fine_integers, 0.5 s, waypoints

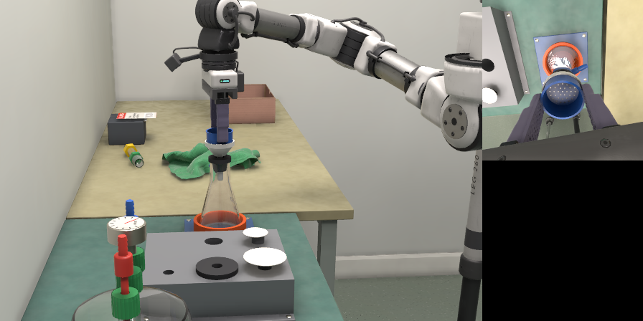R 665 -188 991, 0 0 -100, 0 -100 0, 50. Camera 899 1054 1310, -21 -94 -29, -98 22 0
66534,-18829,99093,31416,-12,-48,4962

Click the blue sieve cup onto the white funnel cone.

66534,-18831,98293,31418,-4,0,3990
